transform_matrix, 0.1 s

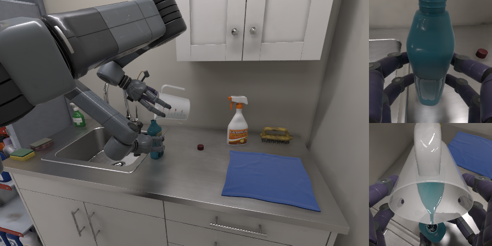R 712 -214 261, 37 -69 -63, -88 -47 0, 101, tips 22 -60 176, 22 60 176, -22 61 176, -22 -60 176. L 683 -170 89, 92 -12 -38, -13 -99 0, 47, tips 22 33 175, 22 -33 175, -22 -34 175, -22 33 175. Camera -102 -555 548, 88 26 -40, 27 -96 -4
right matrix: 0.294 -0.882 0.369 0.712 -0.554 -0.472 -0.686 -0.214 0.779 -0.003 -0.627 0.261; gripper: 0.101; thumb: 0.022 -0.060 0.176; index: 0.022 0.060 0.176; middle: -0.022 0.061 0.176; ring: -0.022 -0.060 0.176
left matrix: 0.373 -0.132 0.918 0.683 -0.051 -0.991 -0.121 -0.170 0.926 -0.002 -0.376 0.089; gripper: 0.047; thumb: 0.022 0.033 0.175; index: 0.022 -0.033 0.175; middle: -0.022 -0.034 0.175; ring: -0.022 0.033 0.175

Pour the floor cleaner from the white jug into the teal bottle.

right matrix: 0.288 -0.881 0.375 0.712 -0.549 -0.472 -0.689 -0.214 0.785 -0.007 -0.620 0.262; gripper: 0.086; thumb: 0.022 -0.034 0.174; index: 0.022 0.023 0.172; middle: -0.022 0.024 0.173; ring: -0.022 -0.022 0.172
left matrix: 0.372 -0.132 0.919 0.683 -0.051 -0.991 -0.121 -0.170 0.927 -0.002 -0.376 0.090; gripper: 0.032; thumb: 0.022 0.008 0.167; index: 0.022 0.002 0.162; middle: -0.022 0.002 0.162; ring: -0.022 -0.001 0.163
